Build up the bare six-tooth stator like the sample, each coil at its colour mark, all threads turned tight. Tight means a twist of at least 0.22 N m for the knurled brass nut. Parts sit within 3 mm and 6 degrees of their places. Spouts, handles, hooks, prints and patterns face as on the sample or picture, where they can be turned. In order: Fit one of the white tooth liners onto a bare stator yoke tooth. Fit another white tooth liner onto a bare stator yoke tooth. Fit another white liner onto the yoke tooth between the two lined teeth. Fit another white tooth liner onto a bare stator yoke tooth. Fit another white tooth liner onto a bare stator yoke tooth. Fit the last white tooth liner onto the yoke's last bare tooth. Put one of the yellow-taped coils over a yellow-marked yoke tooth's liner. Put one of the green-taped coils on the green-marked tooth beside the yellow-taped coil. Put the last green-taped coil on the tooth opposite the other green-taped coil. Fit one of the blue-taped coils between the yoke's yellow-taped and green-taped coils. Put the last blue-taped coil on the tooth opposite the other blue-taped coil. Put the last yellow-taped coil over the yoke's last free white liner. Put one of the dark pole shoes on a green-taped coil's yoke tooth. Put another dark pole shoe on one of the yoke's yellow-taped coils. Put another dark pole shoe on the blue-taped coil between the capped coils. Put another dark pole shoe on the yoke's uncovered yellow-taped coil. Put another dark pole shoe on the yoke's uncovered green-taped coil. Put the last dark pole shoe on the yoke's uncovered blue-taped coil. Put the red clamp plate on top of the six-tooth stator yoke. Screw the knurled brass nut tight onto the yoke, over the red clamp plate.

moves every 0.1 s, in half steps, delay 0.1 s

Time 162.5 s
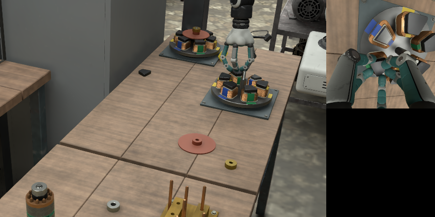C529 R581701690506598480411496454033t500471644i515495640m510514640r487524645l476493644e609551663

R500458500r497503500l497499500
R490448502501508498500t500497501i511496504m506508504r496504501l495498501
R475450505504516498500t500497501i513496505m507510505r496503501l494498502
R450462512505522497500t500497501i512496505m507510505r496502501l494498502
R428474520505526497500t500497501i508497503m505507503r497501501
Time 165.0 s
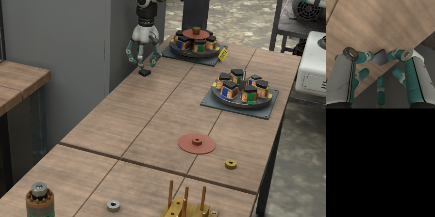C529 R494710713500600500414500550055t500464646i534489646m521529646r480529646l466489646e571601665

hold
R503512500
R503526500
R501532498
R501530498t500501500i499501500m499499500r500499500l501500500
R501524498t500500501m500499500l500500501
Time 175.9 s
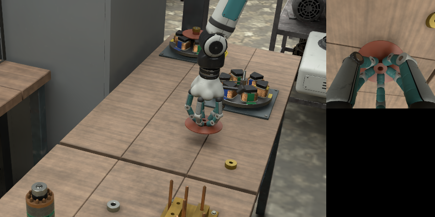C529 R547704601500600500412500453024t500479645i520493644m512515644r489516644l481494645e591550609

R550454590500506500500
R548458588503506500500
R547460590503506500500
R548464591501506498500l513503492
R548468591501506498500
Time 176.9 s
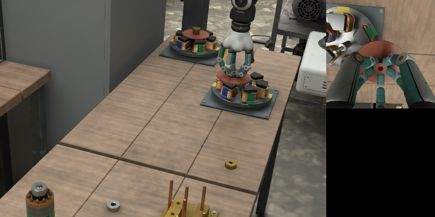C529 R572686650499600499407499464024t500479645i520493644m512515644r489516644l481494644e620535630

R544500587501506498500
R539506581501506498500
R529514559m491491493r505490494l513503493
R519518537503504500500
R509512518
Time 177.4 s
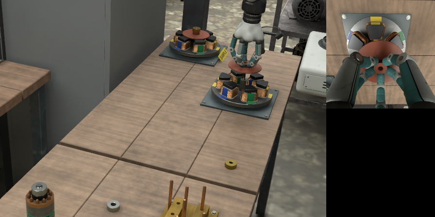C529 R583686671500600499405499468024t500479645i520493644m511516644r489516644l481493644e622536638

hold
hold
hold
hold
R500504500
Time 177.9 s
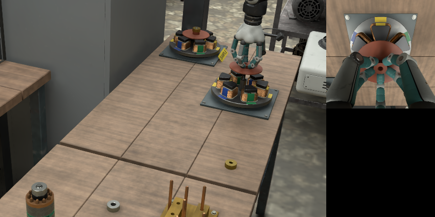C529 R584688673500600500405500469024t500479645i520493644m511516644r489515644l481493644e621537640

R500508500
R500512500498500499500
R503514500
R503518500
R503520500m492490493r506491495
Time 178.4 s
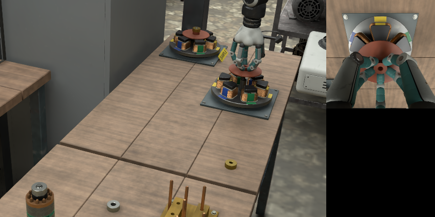C529 R584691673501600500405500469024t500479645i520493644m511516644r489515644l481493644e619538642

R503522500
R503522500
R503520500
R501516498
R501510498
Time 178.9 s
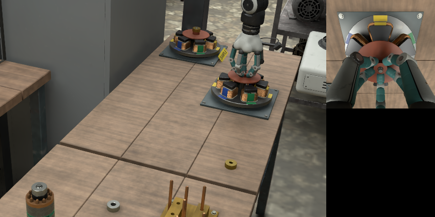C529 R584697673501600500405500469024t500479645i520493644m511516644r489516644l481493644e614541646

R502506501
hold
R503500500
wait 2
Rt500504498i493502497m495493496r503494497l508502496
R503498500t500501500i499500500m499499500r501499500l502500500
Rt500499500i501500500m500501500r500501500l499500500
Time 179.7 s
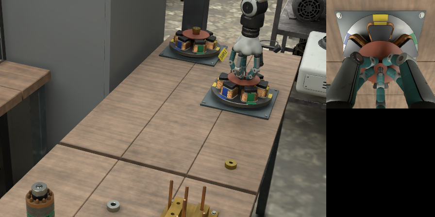C529 R584699673500600500405500469024t500479645i520493644m511516644r489516644l481493644e612542647

Rm500501500r500501500
Rt500499499i501500499m500501499r499501499
R500496500l499499500
R500482500t500497500i503499500m502503500r498502500l497499500
R503466500r498502500
R503456500t500497501i503499501m503504501r497504501l497499500
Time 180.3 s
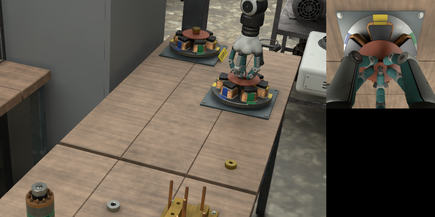C529 R584697673501600500405500469029t500476644i522493644m512518644r487518644l478492645e614541646

R501452498t500497501i503499501m503504501r497504501l496499501
R495454490500498500500t500496502i504499502m503504502r497505502l495499502
R487462476i504499501m503503501
R472472453500496500500t500497501i503499501m502502501r498503501l497499501
R461480432500496500500
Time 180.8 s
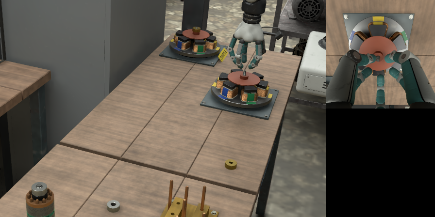C529 R582686671500600500405500469042t500471646i527491646m517523646r483523646l473491646e622536637

R458490420500496500500i501500501
R459498412499494502500m501501500
R460504408499494502500
R463510408499496502500
R467518406497496500500
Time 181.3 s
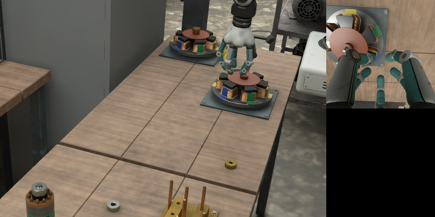C529 R571683649500600501407501464045t500469647i529491647m518525646r482525646l471490646e621535628

R470522406497494500500
R474526404
R478530402499496502500
R482532401499494502500
R487534402
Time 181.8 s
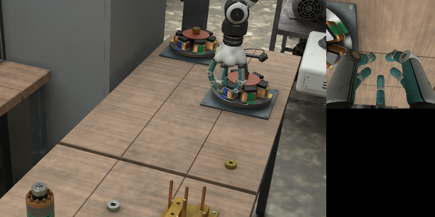C529 R563690622501600501408501461046t500469647i529491647m518525646r482525646l471490646e611538620

R492536401497496500500
R496536400497494500500
R503536400
R506536400497496503500
R511534401497494503500
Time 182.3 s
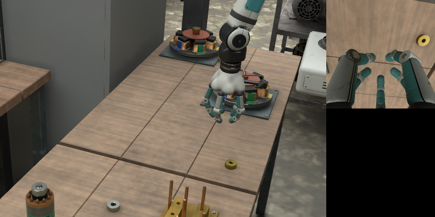C529 R560700594501600501410501456046t500469647i529491647m518525646r482525646l471490646e600544606

R514530404497494500500
R517526406497496500500
R519524416497496500500
R515520439497496500500
R510514464498496499500
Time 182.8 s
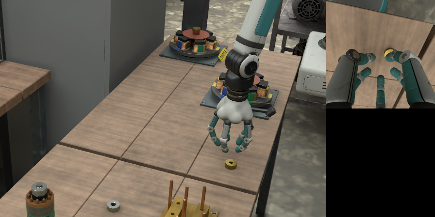C529 R564708568500600500412500452046t500469647i529491647m518525646r482525646l471490646e597551589

R507506485500498500500
hold
hold
hold
R502512501
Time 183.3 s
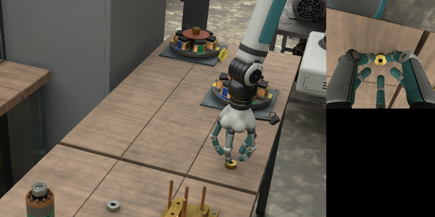C529 R565710563500600500413500451046t500469647i529491647m518525646r482525646l471490646e597553585

R502526501
R502532501
R502530501t500502500i498501500m499499500r501499500l501501500
R503524503t500501500r500499500l501500500
R502516501t500505498i493502497m496495498r504495498l506502498
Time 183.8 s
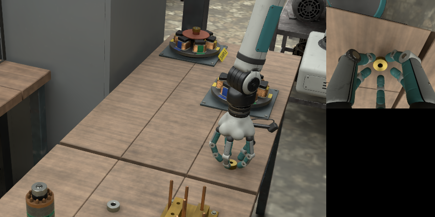C529 R565716563500600500413500451045t500469647i529491647m518525646r482525646l471491646e593557582

Rt500502500i498500500m500499500r500499500l501500500
R502500501t500501500i498500500m499499500r501499500l501500500
Rt500505499i493502498m496495498r504495498l506502498
Rt500500501i500500501m500500501r500500501l500500501
Rt500503501i498501501m499498501r501498501l502501501
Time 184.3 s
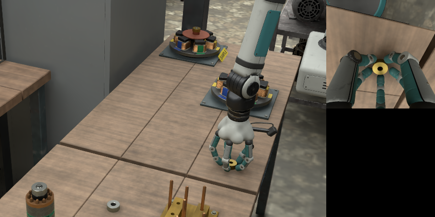C529 R565719563500600500413500451038t500473646i524492646m516522646r484522646l475492646e591559582

Rt500503501i503499501m499499501r501498501l502501501
Rt500505500m498497500r502497500l504501500
Rt500506500m497496500r503496500l505502500
Rt500501499r500500501l505501500
Rt500503499i497501499m498498499r502497499l503501499
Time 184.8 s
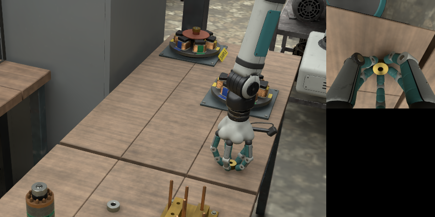C529 R565719563500600500413500451030t500478647i525492646m514519647r486519647l478493647e591559582

Rt500509495i489504495m493491494r507490494l511503494
Rt500515492i482506490m489485489r511484489l517506489
R502496501t500516491i482506490m487483488r512483488l519507488
R502484501t500511495i489503495m492488493r508489493l512504493
R502470504
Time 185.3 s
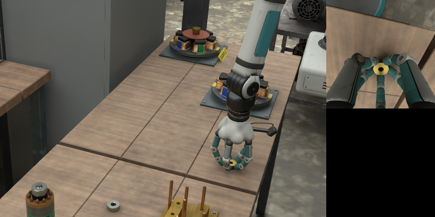C529 R565719563500600500413500451027t500479646i521493645m513518646r487518646l480494646e591559582

R498458514500496500500
R495452530500494500500t500512494i489504494m491488492r508488492l513505492
R490450555500492500500t500513493i487505493m489486491r509486491l515506491
R486452578500490500500t500515492i485506492m488485489r510485490l517506490
R486456593500488500500i484506491m487484489r511484490l518506490
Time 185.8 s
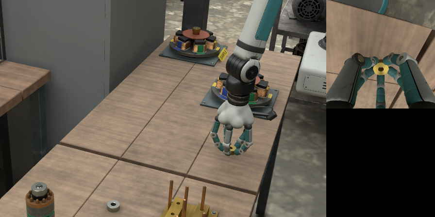C529 R563708570500600500415500447027t500479646i521493645m513518646r488518646l480494645e597551590

R487456599500488500500r511484489
R492458601500488500500
R497460602500488500500
R501464601502490501500
R505466602503490500500
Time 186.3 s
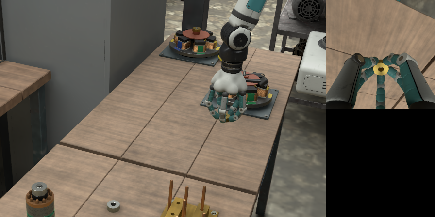C529 R560696596500600499422499438027t500479646i521493645m513518646r487517646l480493646e603542608

R511468601503488500500
R514470601503488500500
R519474601502488501500
R525478600500488500500
R529482598501490498500
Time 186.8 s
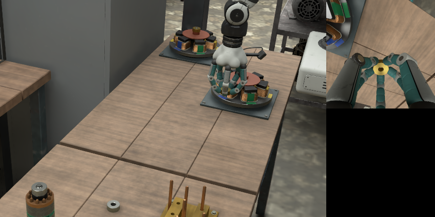C529 R563688624500600499429499430027t500479646i521493645m513518646r487517646l480493646e613537621

R530484597503490500500i484505492l517507490
R534488595503488500500
R539492596503488500500
R543498594503488500500
R546502591501488498500
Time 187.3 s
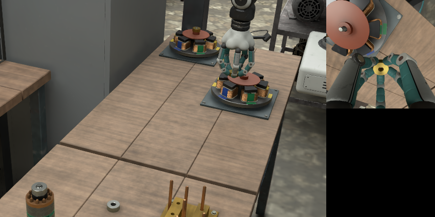C529 R572685650500600499437499422027t500479646i521493645m513518646r487517646l480494646e620535629

R545508586501488498500
R543512579503490500500
R533518557503490500500m488483488l517507490
R521520534501492498500
R511512515
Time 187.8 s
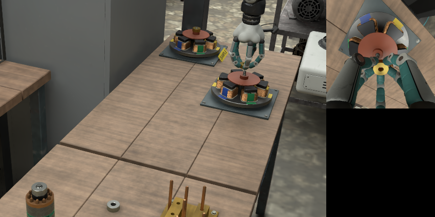C529 R583688671500600499445499416027t500479646i521493645m513518646r487517646l480494646e621537639

hold
R503500500502500501500
hold
R500498500
R500498500
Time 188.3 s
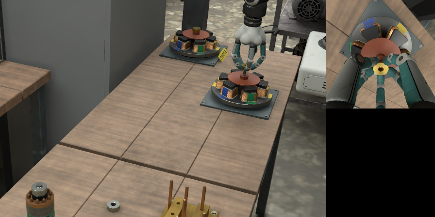C529 R584690673500600500447500415026t500479646i520493645m513518646r487517646l480494646e620537641

hold
R503500500
R502504501500500497500
R502508501
R500510500
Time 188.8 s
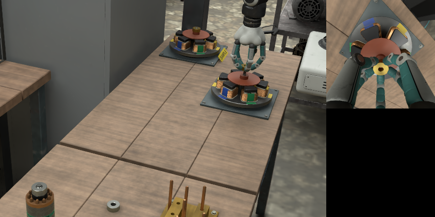C529 R584691674501600500447501415026t500479646i520493645m513518646r487517646l480494646e619538642

R500512500
R503512500
R503510500
R503510500
R502508501
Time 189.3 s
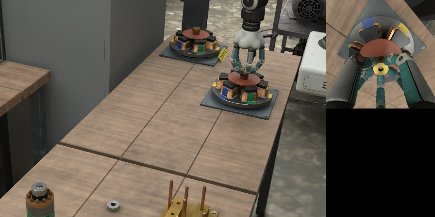C529 R584694673501600500447501415026t500479646i520493645m513518646r487517646l480494646e616539644

hold
hold
R502502501502542501500
R502502501500586503500
R502502501500600503500
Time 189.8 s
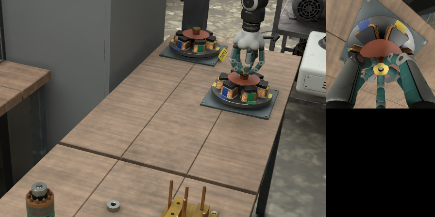C529 R584694673501600500430501429026t500479646i520493645m513517646r488518645l480494645e616540644

R502502501499602502500
R502502501499604502500
R502502501500604500500
R502502501500602500500
R502502501500602500500m486484488r510483490
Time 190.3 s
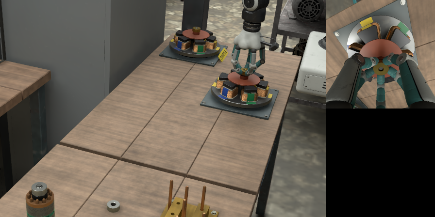C529 R584694673500600500401500517026t500479646i520493645m513517646r488518645l480494645e616540644

R502502501500604500500
R502502501500604500500
R502502501500602500500
R502502501500602500500
R502502501502604501500
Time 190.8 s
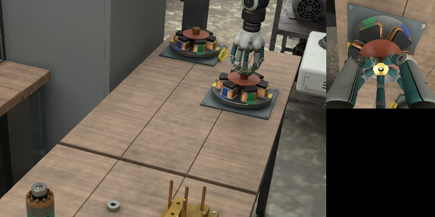C529 R584694673500600499458501591026t500479646i520493645m513518646r487517646l480494645e616540644

R502502501502604501500
R502502501500602500500
R502502501500602500500
R502502501500602500500
R502502501500604500500
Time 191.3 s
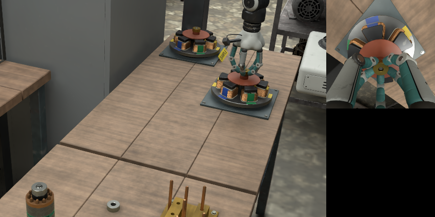C529 R584694673500600500551500586026t500479646i520493645m513518646r487517646l480494645e616540644

R502502501500604500500
R502502501500602500500
R502502501500602500500
R502502501500604500500
R502502501500604500500
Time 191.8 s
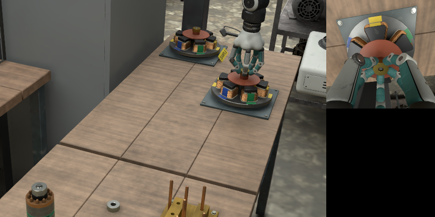C529 R584694673500600500600500507027t500479646i520493645m512518646r487517646l480494646e616540644

R502502501500596500500
R502502501500560500500
hold
hold
hold
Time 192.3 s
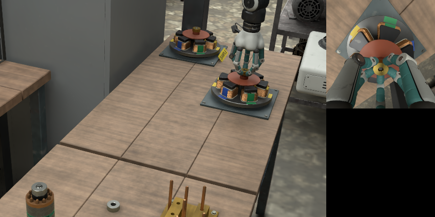C529 R584694673500600500589500454027t500479646i520493645m512518646r487517646l480494646e616540644

Rt500508496i492503496m493491495r506491495l509504496
Rt500499500i499500500m500499500r500499500l501500500
Ri501500500m500501500r500501500l499500500
hold
Rt500499500i501500500m500500499r500500499
Rm501501500r499500500l499500500
Rt500495500i505498500m503504500r497503500l496498500
Rt500491500i508497500m506507500r495507500l491497500
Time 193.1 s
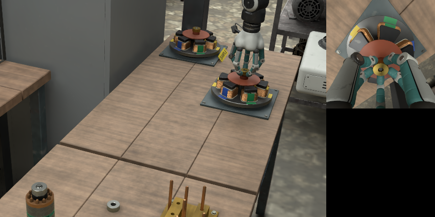C529 R584695673500600500589500454032t500477647i522493645m514520646r485520646l477493646e616540644

Rt500493500i508497501m505505500l492497500
Rt500496500i505499501m503503501r498504500l496498500
Ri501500501
hold
R503498500500478500500
R503498500500436500500
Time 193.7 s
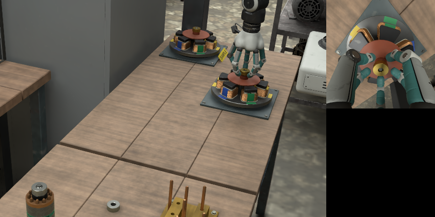C529 R584695673500600500589500453047t500469647i530491646m519526647r481526646l470490646e616540644

R503498500500406500500
R503498500500398500500
R502498501500398500500
R502500501500396500500
R503500500500396500500
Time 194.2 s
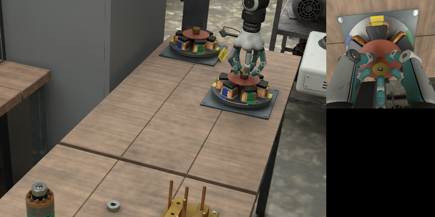C529 R584694673500600500595500532047t500469647i529491646m519526647r481526646l470490646e616540644

R501498498500398500500
R500498500500398500500
R502500501500396500500
R503500500500396500500
R503498500500396500500
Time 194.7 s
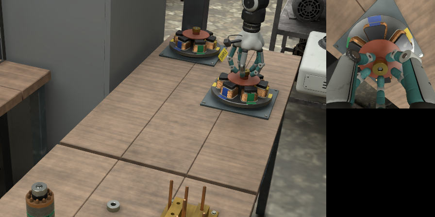C529 R584695673500600500525500597047t500469647i529491646m519526647r481526646l470490646e616540644

R502498501500396500500
R502500501500398500500
R501500498500398500500
R501498498500396500500
R503498500500396500500
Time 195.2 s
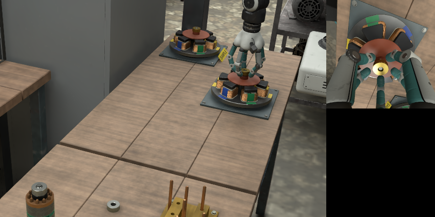C529 R584695673500600500433500575047t500469647i529491646m519526647r481526646l470490646e616540644

R502498501500398500500
R502500501500398500500
R501500498500396500500
R501498498500396500500
R503498500500396500500
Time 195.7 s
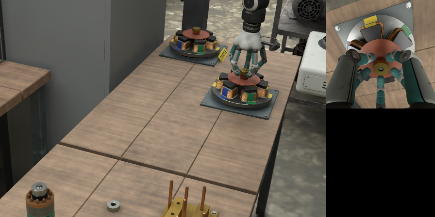C529 R584695673500600499401500486047t500469647i529491646m519526647r481526646l470490646e616540645

R502500501502396501500
R502500501502398501500
R503498500500398500500
R503498500500396500500
R500498500500396500500
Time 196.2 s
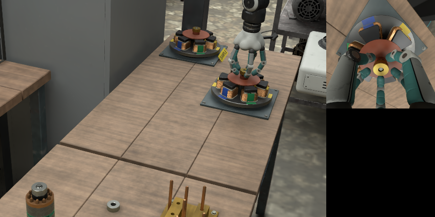C529 R584695673500600500457500410047t500469647i529491646m519526647r481526646l470490646e616540644

R500500500500398500500
R503500500500398500500
R503498500502406501500
R503498500502444501500
R503498500500482500500
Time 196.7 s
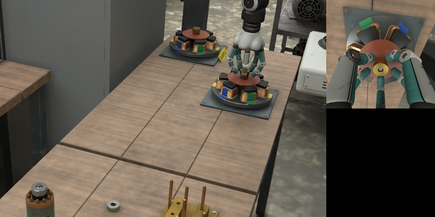C529 R584695673500600500550500413047t500469647i529491646m519526647r481526646l470490646e616540644

hold
Rt500502500i498500500m499498500r500499501
Rt500505500i495501500m497496500r502497501l504502501
Rt500505500m497496500
Rt500505500i495502500m497496500r503495500l504502500
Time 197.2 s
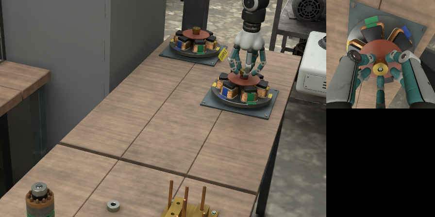C529 R584694673500600500556500417042t500472647i527491647m517524647r482524647l472491647e616540644

Rt500505500i495502500m497495500r504495500l506502500
Rt500505500i495502500m497496500r504495500l506502500
Rt500505500i495502500m497495500r504495500
Rt500500499i495502500m496495500r504495500l506502500
Rt500503498i495501497m497496497r504495497l506502497
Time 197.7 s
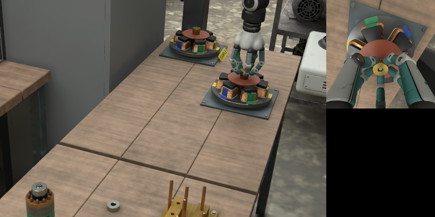C529 R584694673500600500556500417030t500478647i521493647m514519648r486519648l478493648e616540644

Rt500509495i488504493m492490493r508489492l513504493
Rt500515492i481506488m488484488r512483487l520507487
Rt500516492i479507488m487483488r513482487l521507487
R502498501500510500500
R502498501500548500500
